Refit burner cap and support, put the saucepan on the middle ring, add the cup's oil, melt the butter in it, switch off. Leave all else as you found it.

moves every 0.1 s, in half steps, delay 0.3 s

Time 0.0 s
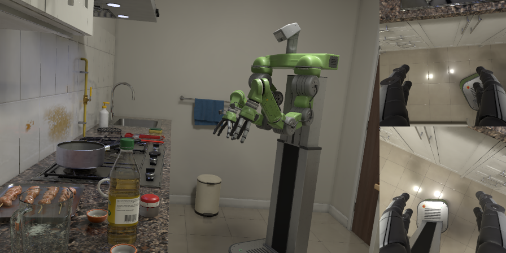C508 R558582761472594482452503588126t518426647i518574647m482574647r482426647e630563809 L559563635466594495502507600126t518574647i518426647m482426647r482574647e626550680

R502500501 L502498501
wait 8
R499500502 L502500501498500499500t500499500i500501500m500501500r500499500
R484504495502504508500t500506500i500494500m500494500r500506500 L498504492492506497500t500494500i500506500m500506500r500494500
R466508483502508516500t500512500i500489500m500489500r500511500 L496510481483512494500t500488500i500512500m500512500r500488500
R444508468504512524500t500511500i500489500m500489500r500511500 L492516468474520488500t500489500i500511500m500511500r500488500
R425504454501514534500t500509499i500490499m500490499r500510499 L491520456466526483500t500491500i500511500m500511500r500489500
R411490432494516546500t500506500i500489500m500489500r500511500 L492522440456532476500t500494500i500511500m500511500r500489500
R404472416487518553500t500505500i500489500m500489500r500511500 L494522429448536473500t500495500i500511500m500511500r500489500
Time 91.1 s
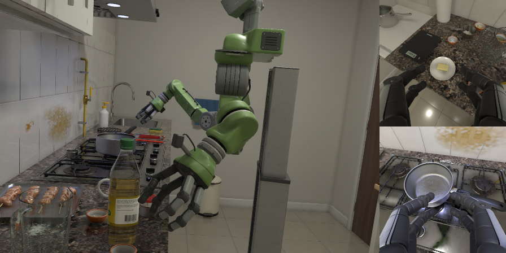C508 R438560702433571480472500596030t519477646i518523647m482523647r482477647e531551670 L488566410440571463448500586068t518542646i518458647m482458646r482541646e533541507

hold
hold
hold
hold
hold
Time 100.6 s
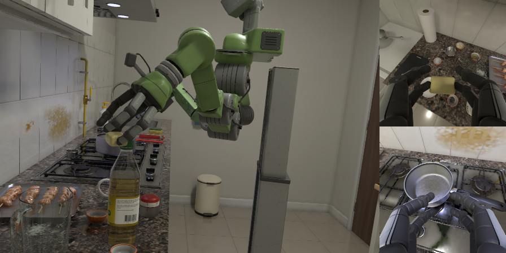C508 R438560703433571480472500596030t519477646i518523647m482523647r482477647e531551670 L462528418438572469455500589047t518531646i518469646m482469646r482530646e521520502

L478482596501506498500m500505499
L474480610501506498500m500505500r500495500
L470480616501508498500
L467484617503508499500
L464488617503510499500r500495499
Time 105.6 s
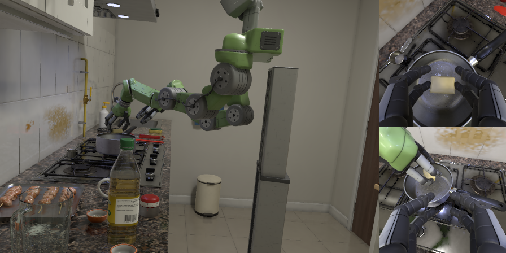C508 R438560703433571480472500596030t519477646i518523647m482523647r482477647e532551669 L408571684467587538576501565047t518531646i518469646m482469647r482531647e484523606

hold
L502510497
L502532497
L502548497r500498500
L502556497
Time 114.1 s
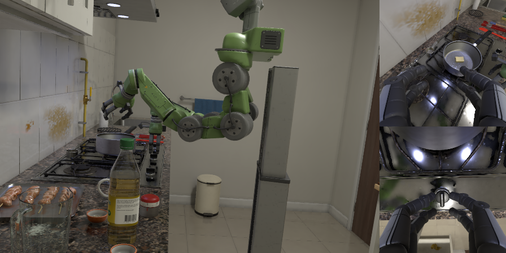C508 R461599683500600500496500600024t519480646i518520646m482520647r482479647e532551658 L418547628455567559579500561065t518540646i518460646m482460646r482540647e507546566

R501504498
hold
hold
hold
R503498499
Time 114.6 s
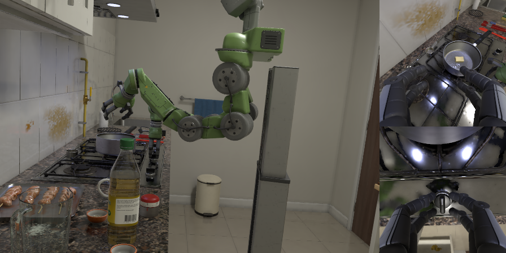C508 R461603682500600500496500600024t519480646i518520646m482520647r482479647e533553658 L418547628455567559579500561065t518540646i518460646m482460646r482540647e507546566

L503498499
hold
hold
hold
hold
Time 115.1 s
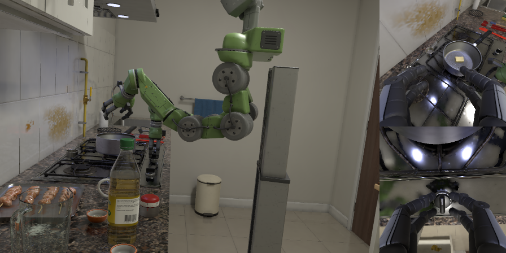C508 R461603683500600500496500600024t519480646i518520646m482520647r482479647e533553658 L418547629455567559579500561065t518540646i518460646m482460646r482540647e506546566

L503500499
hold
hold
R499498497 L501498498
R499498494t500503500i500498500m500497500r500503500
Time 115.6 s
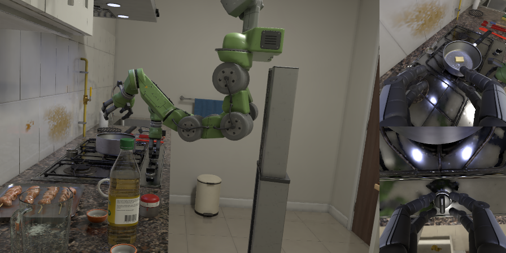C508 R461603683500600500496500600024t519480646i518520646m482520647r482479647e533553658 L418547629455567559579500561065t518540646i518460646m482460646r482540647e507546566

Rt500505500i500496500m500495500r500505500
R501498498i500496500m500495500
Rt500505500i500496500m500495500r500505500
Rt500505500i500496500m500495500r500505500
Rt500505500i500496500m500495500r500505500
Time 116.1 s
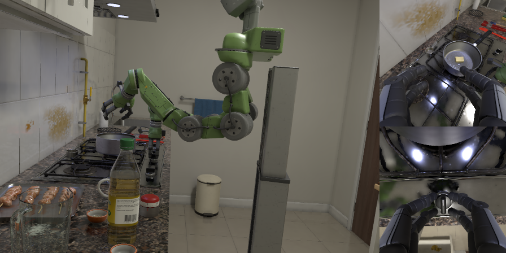C508 R460603682500600500496500600018t519483646i518518646m482517647r482482647e533553658 L418547629455567559579500561065t518540646i518460646m482460646r482540647e506546566

Ri500496500m500499499r500504500
Rt500502499i500497499m500494498r500504499
Rt500507497i500491496m500487495r500510496
Rt500511495i500484493m500481492r500516492
R501498498500496500500i500485493
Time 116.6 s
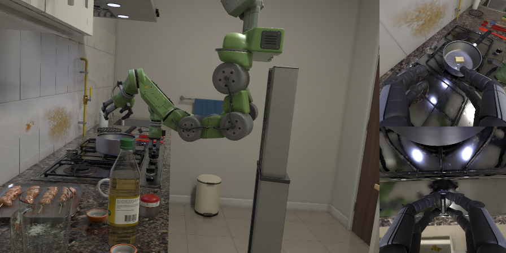C508 R460603682500600500496500600009t519488647i518513647m482514647r482488647e533553658 L418547629455567559579500561065t518540646i518460646m482460646r482540647e506546566

R501498498500478500500t500512495i500483492m500480491r500518491
R501498498500458500500t500513494i500481491m500478490r500520490
R499498497499440502500t500513493i500478489m500477488r500522489e496518502 Le500498500
R499498497499424502500i500479490m500478489r500521490
R499498497499416502500t499512494i500480491m500479490
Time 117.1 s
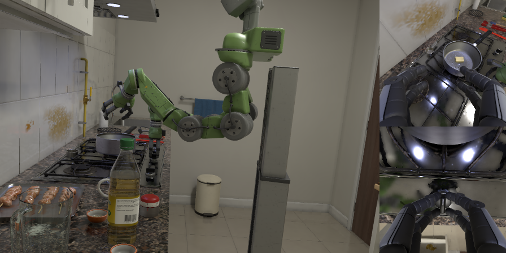C508 R461603682500600500480500598007t519491646i518513646m482512647r482488647e532553658 L418547629455567559579500561065t518540646i518460646m482460646r482540647e506546566

R499498497500410500500
R499498497498406499500
R499498497497406501500
R499498497497412501500
R501498496498420499500
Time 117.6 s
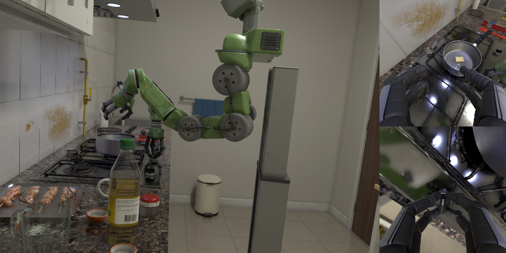C508 R460603682500600501422500563006t519491646i518513646m482512647r482488646e532557658 L418547629455567559579500561065t518540646i518460646m482460646r482540647e506546566

R501498496500430500500
R501498496498444499500
R501498496498468499500
hold
hold
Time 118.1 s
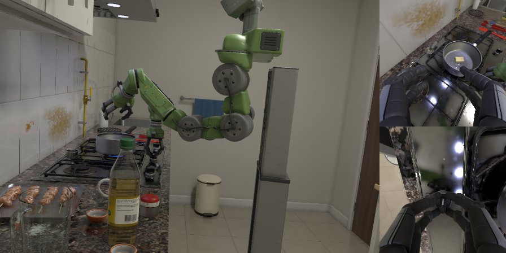C508 R460603682500600500400500494006t519491646i518513646m482512647r482488646e531560658 L418547629455567559579500561065t518540646i518460646m482460646r482540647e507546566

hold
hold
hold
hold
hold
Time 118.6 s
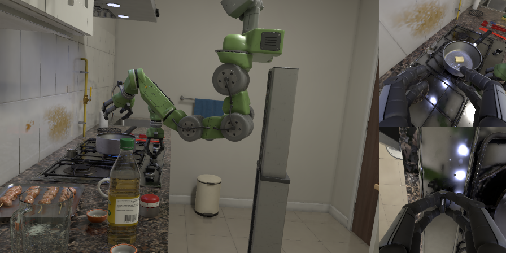C508 R460603682500600500401500486006t519490646i518513646m482512647r482488647e531561658 L418547629455567559579500561065t518540646i518460646m482460646r482540647e507546566

hold
hold
hold
hold
hold
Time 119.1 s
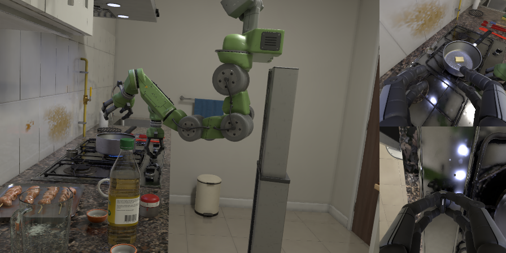C508 R460603682500600500401500486007t519490646i518513646m482512647r482488647e531561658 L418547629455567559579500561065t518540646i518460646m482460646r482540647e507546566

hold
hold
hold
hold
hold
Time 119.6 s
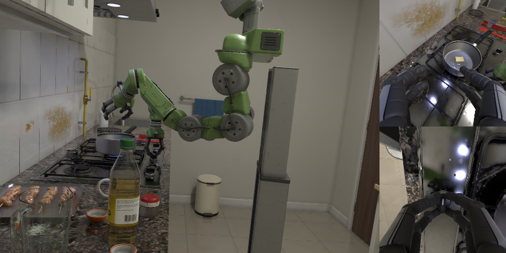C508 R460603682500600500401500486007t519490646i518513646m482512647r482488647e531561658 L418547629455567559579500561065t518540646i518460646m482460646r482540647e507546566

hold
hold
hold
hold
hold
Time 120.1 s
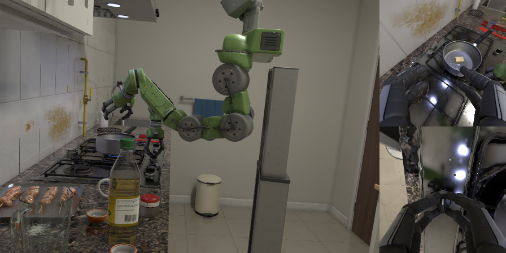C508 R460603682500600500401500486007t519490646i518513646m482512647r482488647e531561658 L418547629455567559579500561065t518540646i518460646m482460646r482540647e507546566

hold
hold
hold
hold
hold
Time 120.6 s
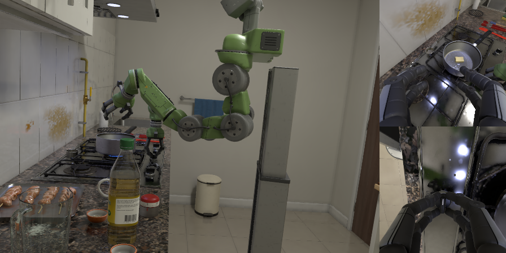C508 R460603682500600500401500486007t519490646i518513646m482512647r482488647e531561658 L418547629455567559579500561065t518540646i518460646m482460646r482540647e507546566

hold
hold
hold
hold
hold
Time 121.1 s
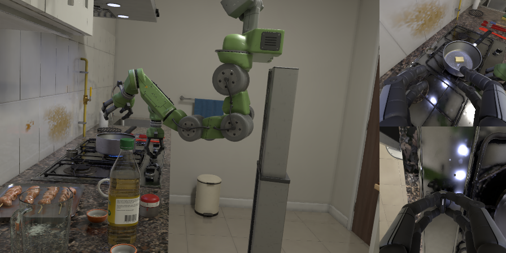C508 R460603682500600500401500486007t519490646i518513646m482512647r482488647e531561658 L418547629455567559579500561065t518540646i518460646m482460646r482540647e507546566

hold
hold
hold
hold
hold
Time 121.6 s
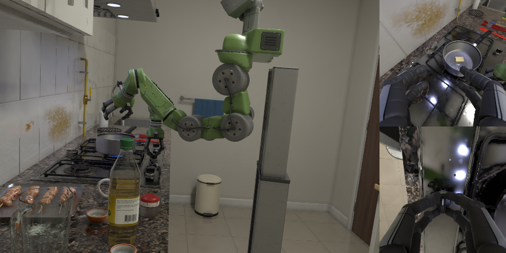C508 R460603682500600500401500486007t519490646i518513646m482512647r482488647e531561658 L418547629455567559579500561065t518540646i518460646m482460646r482540647e507546566

hold
hold
hold
hold
hold
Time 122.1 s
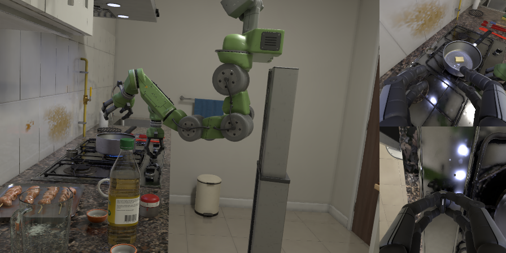C508 R460603682500600500401500486007t519490646i518513646m482512647r482488647e531561658 L418547629455567559579500561065t518540646i518460646m482460646r482540647e507546566

hold
hold
hold
hold
hold
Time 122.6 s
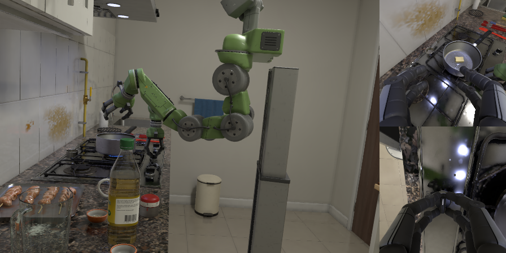C508 R460603682500600500401500486007t519490646i518513646m482512647r482488647e531561658 L418547629455567559579500561065t518540646i518460646m482460646r482540647e507546566

hold
hold
hold
hold
hold
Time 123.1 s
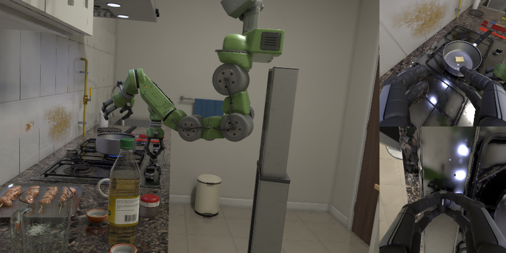C508 R460603682500600500401500486007t519490646i518513646m482512647r482488647e531561658 L418547629455567559579500561065t518540646i518460646m482460646r482540647e507546566

hold
hold
hold
hold
hold
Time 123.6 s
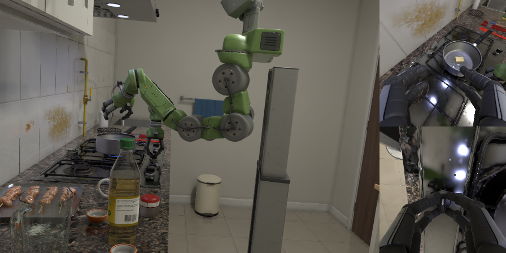C508 R460603682500600500401500486007t519490646i518513646m482512647r482488647e531561658 L418547629455567559579500561065t518540646i518460646m482460646r482540647e507546566

hold
hold
hold
hold
hold
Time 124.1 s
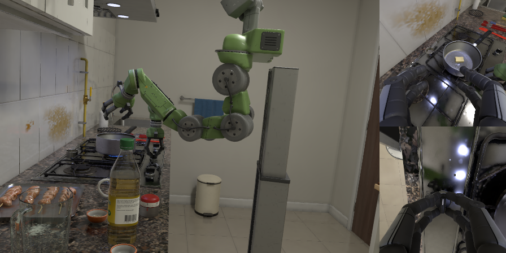C508 R460603682500600500401500486007t519490646i518513646m482512647r482488647e531561658 L418547629455567559579500561065t518540646i518460646m482460646r482540647e507546566

hold
hold
hold
hold
hold
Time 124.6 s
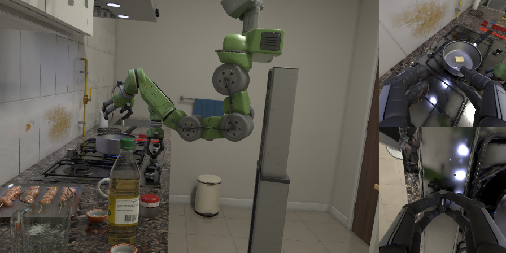C508 R460603682500600500401500486007t519490646i518513646m482512647r482488647e531561658 L418547629455567559579500561065t518540646i518460646m482460646r482540647e507546566

hold
hold
hold
hold
hold
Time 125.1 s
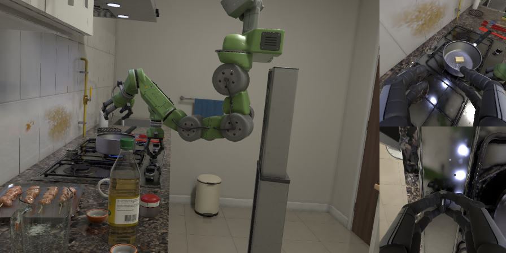C508 R460603682500600500401500486007t519490646i518513646m482512647r482488647e531561658 L418547629455567559579500561065t518540646i518460646m482460646r482540647e507546566

hold
hold
hold
hold
hold
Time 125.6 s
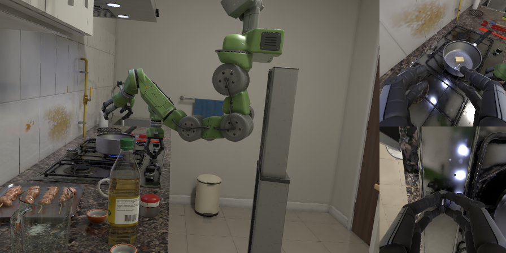C508 R460603682500600500401500486007t519490646i518513646m482512647r482488647e531561658 L418547629455567559579500561065t518540646i518460646m482460646r482540647e507546566

hold
hold
hold
hold
hold
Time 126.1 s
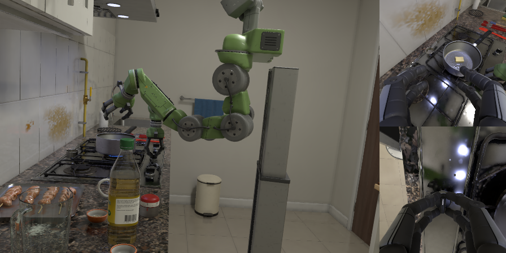C508 R460603682500600500401500486007t519490646i518513646m482512647r482488647e531561658 L418547629455567559579500561065t518540646i518460646m482460646r482540647e507546566

hold
hold
hold
hold
hold
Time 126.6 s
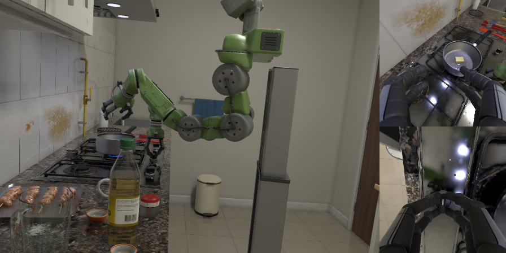C508 R460603682500600500401500486007t519490646i518513646m482512647r482488647e531561658 L418547629455567559579500561065t518540646i518460646m482460646r482540647e507546566

hold
hold
hold
hold
hold
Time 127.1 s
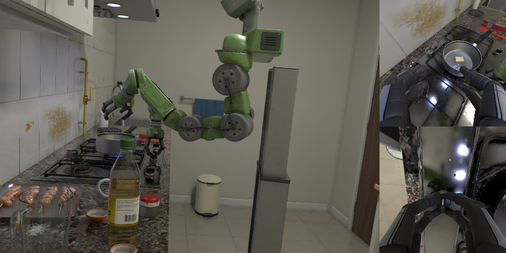C508 R460603682500600500401500486007t519490646i518513646m482512647r482488647e531561658 L418547629455567559579500561065t518540646i518460646m482460646r482540647e507546566

hold
hold
hold
hold
hold
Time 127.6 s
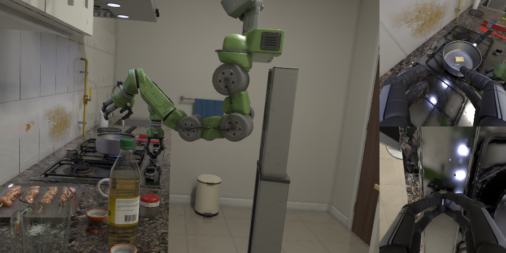C508 R460603682500600500401500486007t519490646i518513646m482512647r482488647e531561658 L418547629455567559579500561065t518540646i518460646m482460646r482540647e507546566

hold
hold
hold
hold
hold
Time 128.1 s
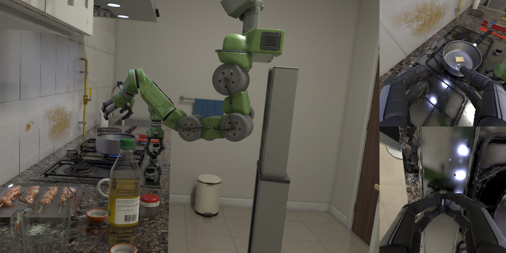C508 R460603682500600500401500486007t519490646i518513646m482512647r482488647e531561658 L418547629455567559579500561065t518540646i518460646m482460646r482540647e507546566

hold
hold
hold
hold
hold
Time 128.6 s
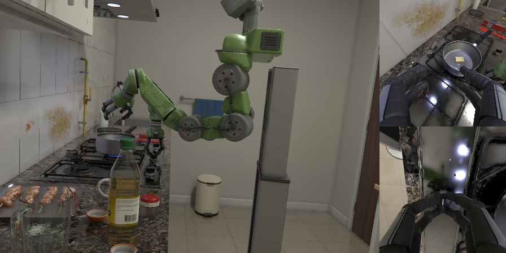C508 R460603682500600500401500486007t519490646i518513646m482512647r482488647e531561658 L418547629455567559579500561065t518540646i518460646m482460646r482540647e507546566

hold
hold
hold
hold
hold
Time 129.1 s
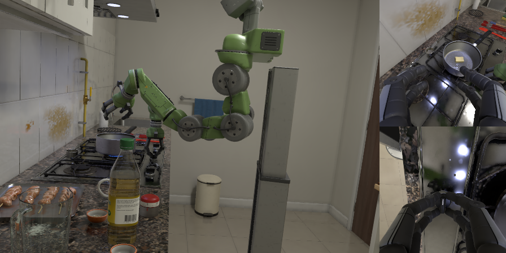C508 R460603682500600500401500486007t519490646i518513646m482512647r482488647e531561658 L418547629455567559579500561065t518540646i518460646m482460646r482540647e507546566

hold
hold
hold
hold
hold
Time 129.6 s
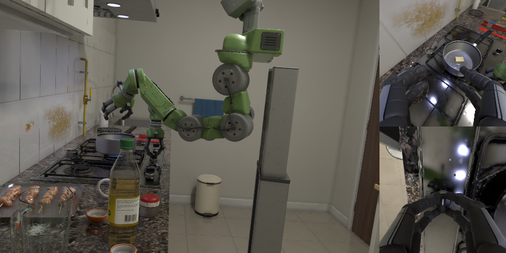C508 R460603682500600500401500486007t519490646i518513646m482512647r482488647e531561658 L418547629455567559579500561065t518540646i518460646m482460646r482540647e507546566

hold
hold
hold
hold
hold
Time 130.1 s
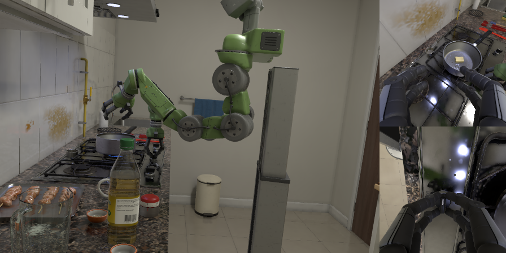C508 R460603682500600500401500486007t519490646i518513646m482512647r482488647e531561658 L418547629455567559579500561065t518540646i518460646m482460646r482540647e507546566

hold
hold
hold
hold
hold
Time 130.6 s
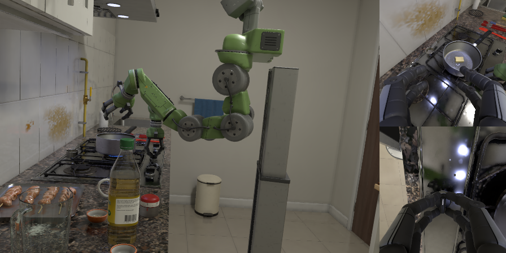C508 R460603682500600500401500486007t519490646i518513646m482512647r482488647e531561658 L418547629455567559579500561065t518540646i518460646m482460646r482540647e507546566

hold
hold
hold
hold
hold
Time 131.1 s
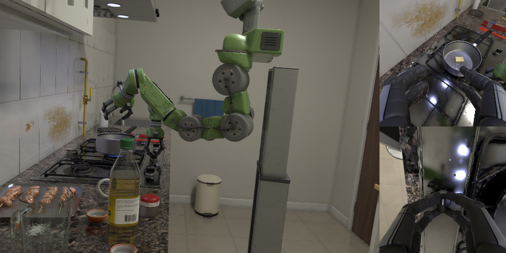C508 R460603682500600500401500486007t519490646i518513646m482512647r482488647e531561658 L418547629455567559579500561065t518540646i518460646m482460646r482540647e507546566

hold
hold
hold
hold
hold
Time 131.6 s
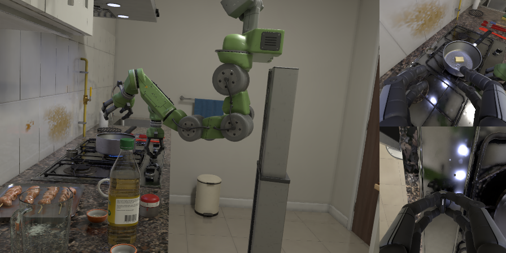C508 R460603682500600500401500486007t519490646i518513646m482512647r482488647e531561658 L418547629455567559579500561065t518540646i518460646m482460646r482540647e507546566

hold
hold
hold
hold
hold
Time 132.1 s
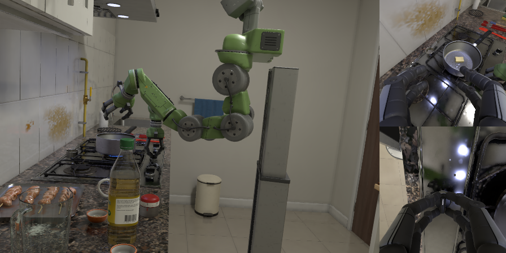C508 R460603682500600500401500486007t519490646i518513646m482512647r482488647e531561658 L418547629455567559579500561065t518540646i518460646m482460646r482540647e507546566

hold
hold
hold
hold
hold
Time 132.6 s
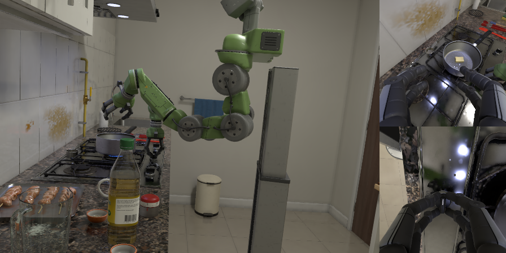C508 R460603682500600500401500486007t519490646i518513646m482512647r482488647e531561658 L418547629455567559579500561065t518540646i518460646m482460646r482540647e507546566

hold
hold
hold
hold
hold
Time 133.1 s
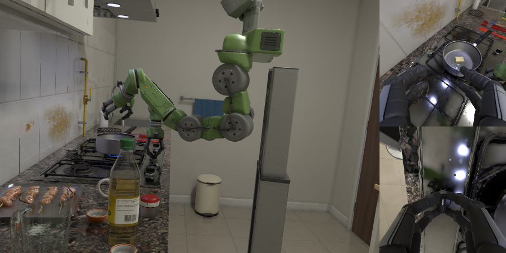C508 R460603682500600500401500486007t519490646i518513646m482512647r482488647e531561658 L418547629455567559579500561065t518540646i518460646m482460646r482540647e507546566

hold
hold
hold
hold
hold
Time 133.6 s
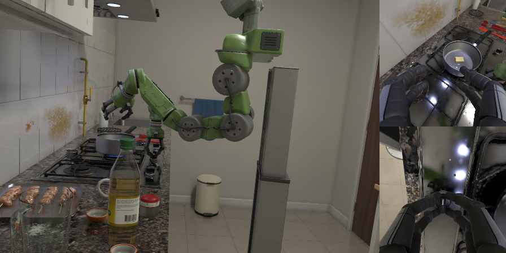C508 R460603682500600500401500486007t519490646i518513646m482512647r482488647e531561658 L418547629455567559579500561065t518540646i518460646m482460646r482540647e507546566

hold
hold
hold
hold
hold
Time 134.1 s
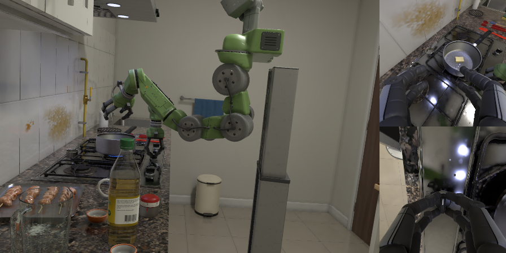C508 R460603682500600500401500486007t519490646i518513646m482512647r482488647e531561658 L418547629455567559579500561065t518540646i518460646m482460646r482540647e507546566

hold
hold
hold
hold
hold
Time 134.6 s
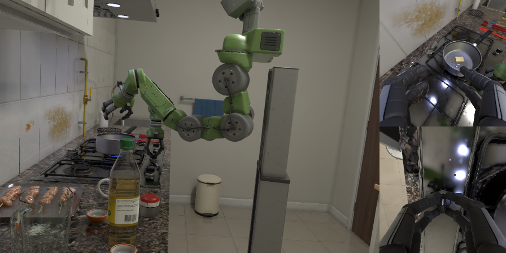C508 R460603682500600500401500486007t519490646i518513646m482512647r482488647e531561658 L418547629455567559579500561065t518540646i518460646m482460646r482540647e507546566

hold
hold
hold
hold
hold
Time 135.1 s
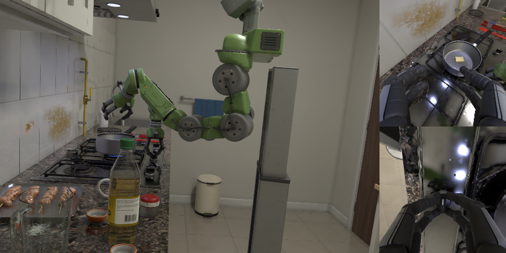C508 R460603682500600500401500486007t519490646i518513646m482512647r482488647e531561658 L418547629455567559579500561065t518540646i518460646m482460646r482540647e507546566

hold
hold
hold
hold
hold
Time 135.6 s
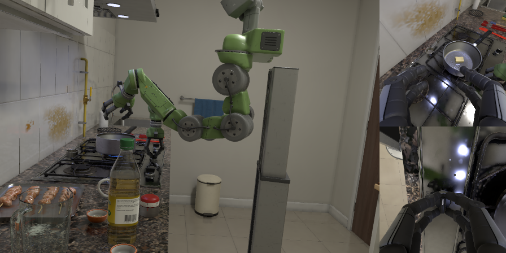C508 R460603682500600500401500486007t519490646i518513646m482512647r482488647e531561658 L418547629455567559579500561065t518540646i518460646m482460646r482540647e507546566

hold
hold
hold
hold
hold
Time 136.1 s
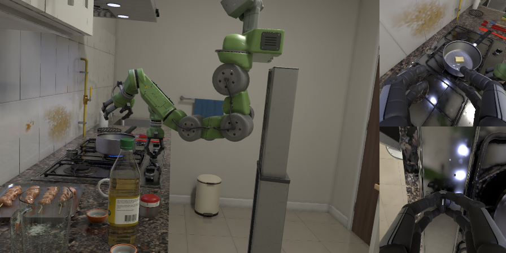C508 R460603682500600500401500486007t519490646i518513646m482512647r482488647e531561658 L418547629455567559579500561065t518540646i518460646m482460646r482540647e507546566

hold
hold
hold
hold
hold
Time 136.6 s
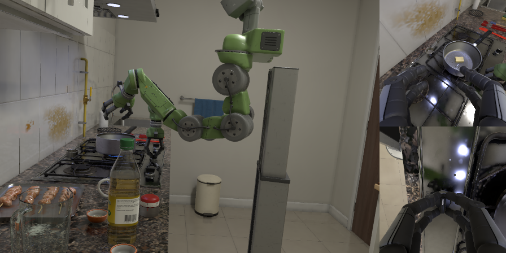C508 R460603682500600500401500486007t519490646i518513646m482512647r482488647e531561658 L418547629455567559579500561065t518540646i518460646m482460646r482540647e507546566

hold
hold
hold
hold
hold
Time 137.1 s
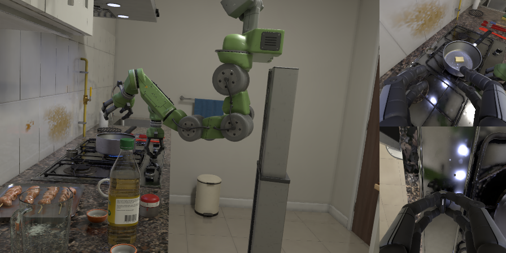C508 R460603682500600500401500486007t519490646i518513646m482512647r482488647e531561658 L418547629455567559579500561065t518540646i518460646m482460646r482540647e507546566

hold
hold
hold
hold
hold
